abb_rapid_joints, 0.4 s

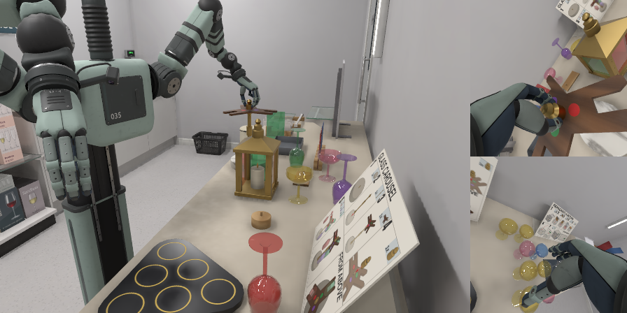R joints 157 50 37 110 73 -1 -13, 486 -363 349, 0 0 -100, 87 -50 0, 81, tips 13 -10 103, 18 89 104, 3 90 105, -11 90 102. L joints 159 30 -100 113 -70 -19 -55, 209 565 279, 0 2 -100, -99 -11 0, 23, tips 12 -22 104, 20 -58 105, 5 -58 105, -8 -36 47. Torso joints 815. Base. Camera 882 -578 513, -52 79 -33, 84 54 -1
T_ROB_R: MoveAbsJ [157.4,49.6,37.1,110.4,73.4,-1.1,-13.2], vmax, fine, tool0;
T_ROB_R: g_MoveTo 80.6;
T_ROB_R: Set_thumb [12.5,-10.3,103.3];
T_ROB_R: Set_index [17.7,89.0,104.3];
T_ROB_R: Set_middle [3.3,89.6,105.3];
T_ROB_R: Set_ring [-10.5,89.9,102.2];
T_ROB_L: MoveAbsJ [159.3,29.8,-100.2,113.0,-69.7,-18.7,-55.4], vmax, fine, tool0;
T_ROB_L: g_MoveTo 23.4;
T_ROB_L: Set_thumb [11.7,-21.8,104.1];
T_ROB_L: Set_index [19.7,-58.0,105.5];
T_ROB_L: Set_middle [5.4,-57.5,105.4];
T_ROB_L: Set_ring [-8.2,-35.8,46.5];
Set_torso [815.2];
Set_base [0.0,0.0,0.0];

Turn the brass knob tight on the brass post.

T_ROB_R: MoveAbsJ [157.3,49.6,37.1,110.3,73.3,-1.1,-13.2], vmax, fine, tool0;
T_ROB_L: MoveAbsJ [168.4,43.6,-91.4,86.9,-78.5,-52.3,-73.1], vmax, fine, tool0;
T_ROB_L: g_MoveTo 8.3;
T_ROB_L: Set_thumb [12.1,-30.5,102.1];
T_ROB_L: Set_index [19.7,-52.5,104.4];
T_ROB_L: Set_middle [5.4,-52.4,103.3];
Set_base [-0.1,0.0,0.0];
